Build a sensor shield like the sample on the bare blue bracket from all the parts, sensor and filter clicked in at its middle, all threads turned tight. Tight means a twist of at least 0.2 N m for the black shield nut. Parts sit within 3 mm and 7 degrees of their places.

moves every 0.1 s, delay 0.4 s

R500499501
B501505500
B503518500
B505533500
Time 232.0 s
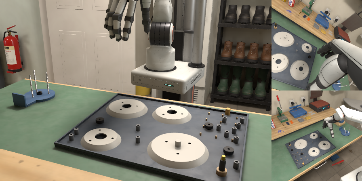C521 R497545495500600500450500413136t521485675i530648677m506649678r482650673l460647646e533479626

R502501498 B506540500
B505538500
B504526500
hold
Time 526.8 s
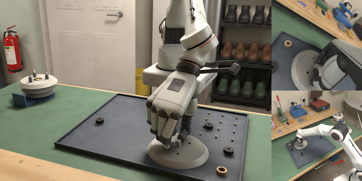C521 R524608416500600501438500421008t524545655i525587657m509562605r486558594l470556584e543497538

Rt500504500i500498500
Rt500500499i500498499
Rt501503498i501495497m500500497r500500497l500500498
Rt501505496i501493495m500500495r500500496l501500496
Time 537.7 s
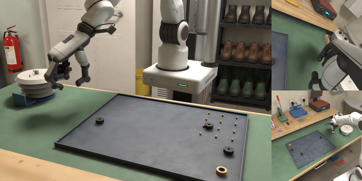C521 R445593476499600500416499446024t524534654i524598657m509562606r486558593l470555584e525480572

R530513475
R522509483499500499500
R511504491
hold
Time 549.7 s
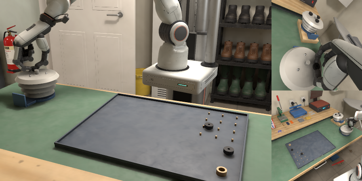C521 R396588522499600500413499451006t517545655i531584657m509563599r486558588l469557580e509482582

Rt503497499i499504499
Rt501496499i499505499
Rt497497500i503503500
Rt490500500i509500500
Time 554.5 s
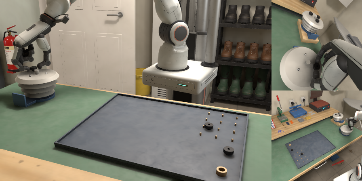C521 R396588522499600500413499451012t515541654i535587657m509563599r486558588l469557580e509482582

Rt505506499
Rt505504499i496496498
Rt506502499i496496498
Rt507502499i494497498
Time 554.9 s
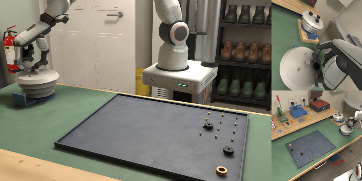C521 R396588522499600500413499451001t511549654i539580657m509563599r486558588l469557580e509482582

Rt508502498i493497497
Rt509502498i493497497
Rt510503498i494496497
Rt509504498i495496498
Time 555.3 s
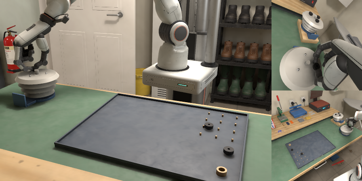C521 R396588522499600500413499451003t513548655i536581657m509563599r486558588l469557580e509482582

Rt508505498
Rt504500500i498500500
Rt502497500i499503500
Rt501496500i499505500
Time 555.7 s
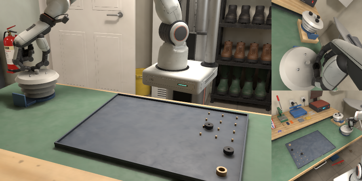C521 R396588522499600500413499451008t522544655i527584657m509563599r486558588l469557580e509482582

Rt498496499i502504499
Rt491499499i507501499
Rt486503500i513497500
Rt485506500i514494500
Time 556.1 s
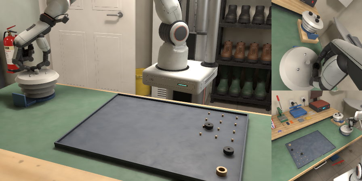C521 R396588522499600500413499451012t526541655i525587657m509563599r486558588l469557580e509482582

Rt491507500i508493500
Rt498507500i501493499
Rt504508499i496492498
Rt505507499i495493498
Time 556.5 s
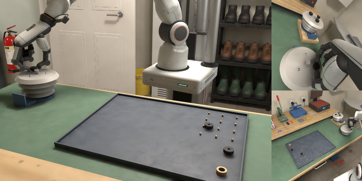C521 R396588522499600500413499451010t512543654i538586657m509563599r486558588l469557580e509482582

Rt505504499i496495498
Rt506503499i496496498
Rt507502499i495497498
Rt508502498i494497497
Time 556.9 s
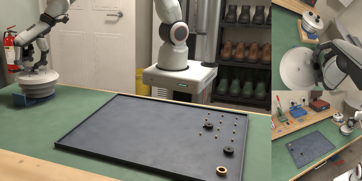C521 R396588522499600500413499451000t511550654i539580657m509563599r486558588l469557580e509482582

Rt509502498i493497497
Rt510503498i494496497
Rt510504498i494496498
Rt509505498
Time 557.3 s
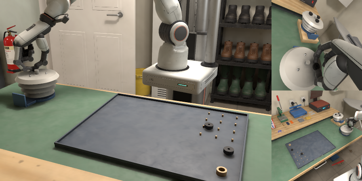C521 R396588522499600500413499451003t514547655i535582657m509563599r486558588l469557580e509482582

hold
Rt503498499i499502499
Rt502496499i499505499
Rt500496499
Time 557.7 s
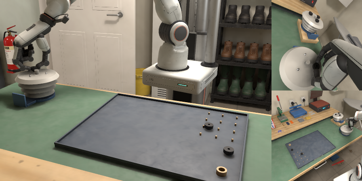C521 R396588522499600500413499451008t523544655i526585658m509563599r486558588l469557580e509482582

Rt494498500i505502500
Rt487502500i511498500
Rt485505500i515495500
Rt489507500i511493500
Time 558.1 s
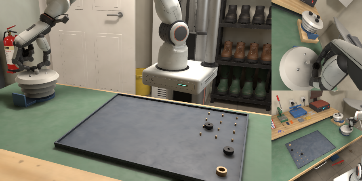C521 R396588522499600500413499451014t526540654i525589657m509563599r486558588l469557580e509482582

Rt496507500i504493500
Rt502507500i497493499
Rt505508499i495492498
Rt505505499
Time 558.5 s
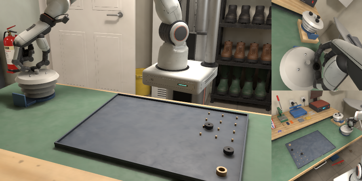C521 R396588522499600500413499451008t510544654i540585657m509563599r486558588l469557580e509482582

Rt505504499i496495498
R501500501t506503498i495497497
Rt508502498i494497497
Rt509502498i493497497
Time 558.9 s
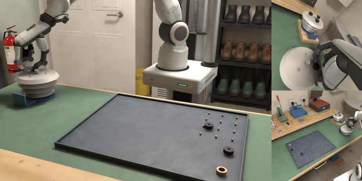C521 R396588522499600500413499451000t511549655i539580657m509563599r486558588l469557580e509482582

Rt510502498i493497497
Rt510504498i494496497
Rt509505498i495495497
Rt508506498
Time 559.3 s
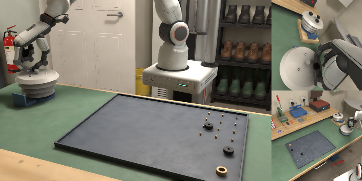C521 R396588522499600500413499451005t515546654i534583657m509563599r486558588l469557580e509482582

Rt504499500i498500500
Rt503496500i500503500
Rt501495500i499504500
Rt497497500i503503500
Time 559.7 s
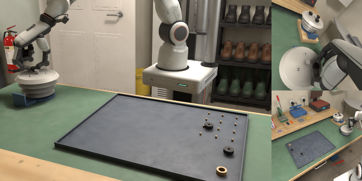C521 R396588522499600500413499451008t524544655i525585657m509563599r486558588l469557580e509482582

Rt490500500i509500500
Rt485504500i514496500
Rt486506500i513494500
Rt492507499i506494499
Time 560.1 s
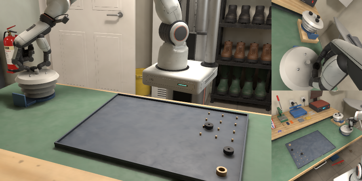C521 R396588522499600500413499451015t525539655i525589657m509563599r486558588l469557580e509482582

Rt500508499i500493498
Rt505508499i496492498
Rt506506499i495493498
hold
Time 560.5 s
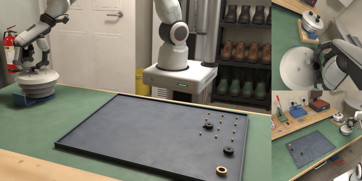C521 R396588522499600500413499451007t509545654i541583657m509563599r486558588l469557580e509482582

Rt506503499i495495498
Rt507503498i495496497
Rt509502498i494496497
Rt510503498i493496497
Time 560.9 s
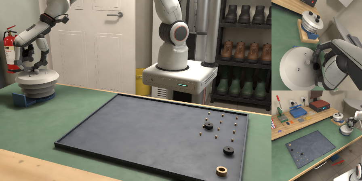C521 R396588522499600500413499451001t511549654i538581657m509563599r486558588l469557580e509482582

Rt510503498i493496497
Rt509504498i494495497
Rt508505498
Rt504499500i497500500
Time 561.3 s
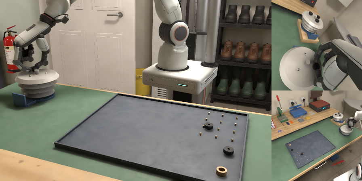C521 R396588522499600500413499451006t517546655i533584658m509563599r486558588l469557580e509482582

Rt503497500i499502500
Rt501495500i499504500
Rt499496499i501503499
Rt492498499i506501499
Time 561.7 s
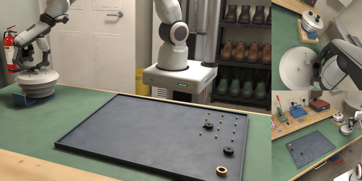C521 R396588522499600500413499451009t525544655i525585657m509563599r486558588l469557580e509482582

Rt486503500i512498500
Rt484506500i514495500
Rt490507500i510494500
Rt498507500i503493499
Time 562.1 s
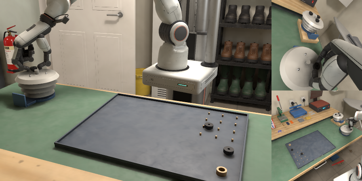C521 R396588522499600500413499451015t523539654i527589657m509563599r486558588l469557580e509482582

Rt504508499i497492498
Rt505508499i495492498
Rt505504499i495495498
Rt505503499
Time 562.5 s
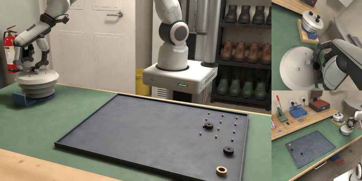C521 R396588522499600500413499451004t509546654i541582657m509563599r486558588l469557580e509482582

Rt506502499i495496498
Rt507502498i494497497
Rt509502498i494497497
Rt509503498i493497497
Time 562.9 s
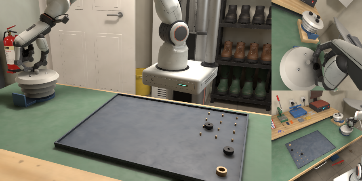C521 R396588522499600500413499451001t512549654i538581657m509563599r486558588l469557580e509482582

Rt509504498i494496497
Rt508504498i495495498
Rt507505498
Rt504498500i499501500
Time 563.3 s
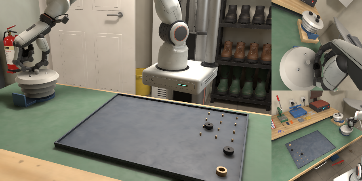C521 R396588522499600500413499451006t518546654i531584657m509563599r486558588l469557580e509482582

Rt502495500i499504500
Rt500495500
Rt495497500i504503500
Rt488501500i510499499
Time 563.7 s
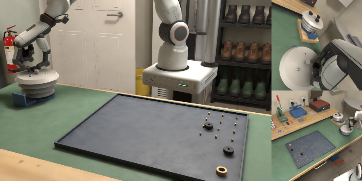C521 R396588522499600500413499451008t525544655i525585658m509563599r486558588l469557580e509482582

Rt484505500i514496499
Rt487506500i512494500
Rt494507500i505494500
Rt502507499i499493499
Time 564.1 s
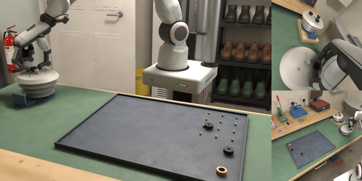C521 R396588522499600500413499451015t521540655i530589657m509563599r486558588l469557580e509482582

Rt505508499i495492498
Rt506506499
Rt505503499i496495498
Rt506502499i496496498
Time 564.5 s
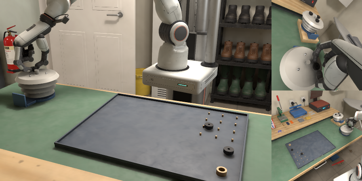C521 R396588522499600500413499451003t509548654i540581657m509563599r486558588l469557580e509482582

Rt507502498i495497497
Rt508502498i494497497
Rt509502498i493497497
Rt509503498i493496497
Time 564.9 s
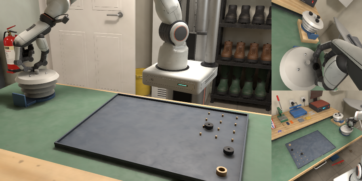C521 R396588522499600500413499451001t512549655i537580658m509563599r486558588l469557580e509482582

Rt509504498i494496497
Rt508505498
R501499500t504500500i498500500
Rt503497500i500503500
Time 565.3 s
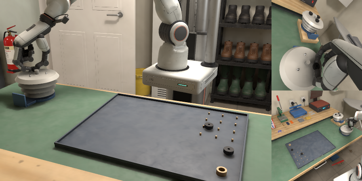C521 R396588522499600500413499451007t519545655i529584657m509563599r486558588l469557580e509482582

Rt502496500i500505500
Rt498497499i501503499
Rt491499500i507501500
Rt486503500i513497500
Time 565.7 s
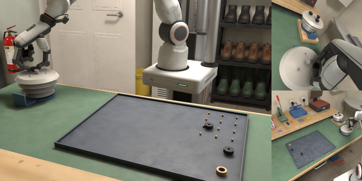C521 R396588522499600500413499451010t525542655i525586657m509563599r486558588l469557580e509482582

Rt485506500i514494500
Rt491507500i508493500
Rt498507500i501493499
Rt504508499i496492498
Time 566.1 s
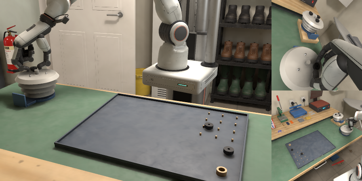C521 R396588522499600500413499451014t517540654i532588657m509563599r486558588l469557580e509482582

Rt505507499i495493498
Rt505504499i496495498
Rt506503499i496496498
Rt507502498i495497497
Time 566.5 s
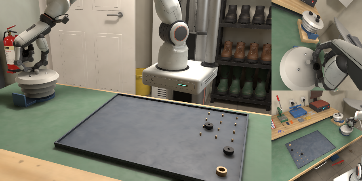C521 R396588522499600500413499451001t510549654i539580657m509563599r486558588l469557580e509482582

Rt508502498i494497497
Rt509502498i493497497
Rt510503498i494496498
Rt510504498i494496498
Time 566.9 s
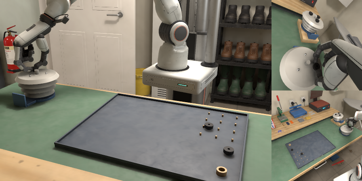C521 R396588522499600500413499451002t512548655i536581657m509563599r486558588l469557580e509482582

Rt509505498
hold
Rt503499499i499502499
Rt502496499i499505499
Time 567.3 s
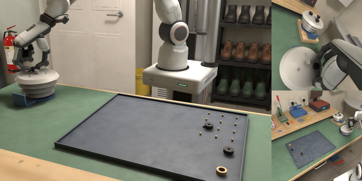C521 R396588522499600500413499451008t520544655i528584658m509563599r486558588l469557580e509482582

Rt501496499
Rt495498500i505502500
Rt488502500i511498500
Rt484505500i514495500
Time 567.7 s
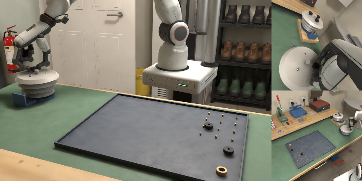C521 R396588522499600500413499451011t525542654i525587657m509563599r486558588l469557580e509482582

Rt488507500i511493500
Rt495507500i504493500
Rt502508500i498493499
Rt505508499i495493498
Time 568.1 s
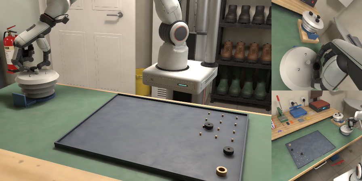C521 R396588522499600500413499451011t514542654i536587657m509563599r486558588l469557580e509482582

Rt506505499
Ri496495498
Rt507503498i496496497
Rt508502498i494497497
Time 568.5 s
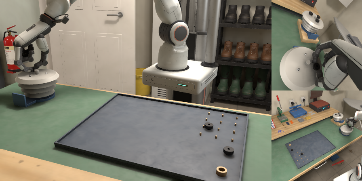C521 R396588522499600500413499451001t510549655i539580657m509563599r486558588l469557580e509482582

Rt509502498i493497497
Rt510503498i493496497
Rt510504498i494496497
Rt509505498i495495498
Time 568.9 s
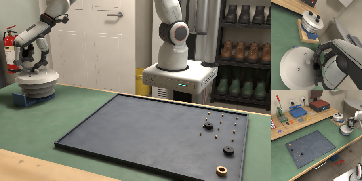C521 R396588522499600500413499451003t513548655i536582657m509563599r486558588l469557580e509482582

Rt508505498
Rt504499500i498500500
Rt503496499i500503499
Rt501496499i499504499
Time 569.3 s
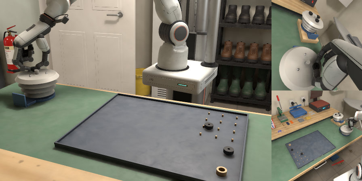C521 R396588522499600500413499451008t522544655i527585657m509563599r486558588l469557580e509482582

Rt497497499i503503499
Rt490500500i509500500
Rt485504500i514496500
Rt486506500i513494500
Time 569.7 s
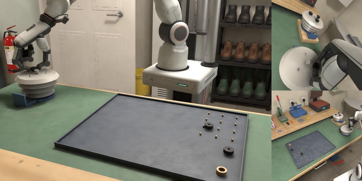C521 R396588522499600500413499451013t526541654i525588657m509563599r486558588l469557580e509482582

Rt492507500i506494500
Rt500507500i500493499
Rt505508499i496492498
Rt506506499i495493498
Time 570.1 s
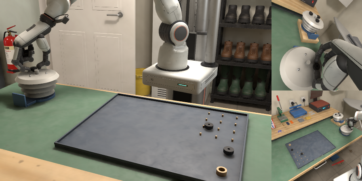C521 R396588522499600500413499451009t511543654i539585657m509563599r486558588l469557580e509482582

Rt505504499
Rt506503499i495496498
Rt507503498i495496497
Rt508502498i494497497
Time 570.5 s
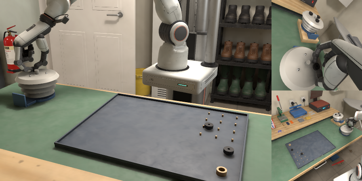C521 R396588522499600500413499451001t511549654i539580657m509563599r486558588l469557580e509482582

Rt509503498i493497497
Rt509503498i493496497
Rt509504498i494495497
Rt508505498
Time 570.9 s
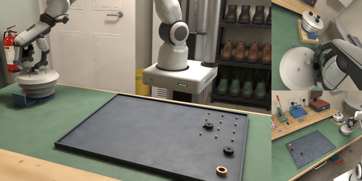C521 R396588522499600500413499451004t515547655i535582658m509563599r486558588l469557580e509482582

Rt504499500i498500500
Rt502497500i499503500
Rt501495500i499505500
Rt499496499i501504499
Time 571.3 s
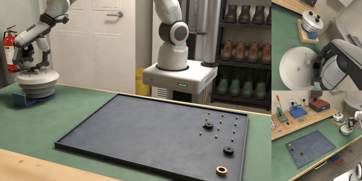C521 R396588522499600500413499451008t524544655i526584657m509563599r486558588l469557580e509482582

Rt493499500i506501500
Rt487503500i512497500
Rt485506500i514494500
Rt490507500i510494500
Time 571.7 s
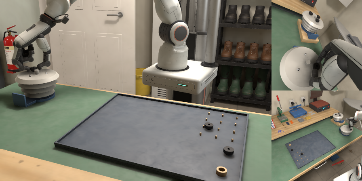C521 R396588522499600500413499451015t525540655i525589657m509563599r486558588l469557580e509482582

Rt497507499i503494499
Rt503508499i497493498
Rt505508499i495492498
Rt505504499i496495498
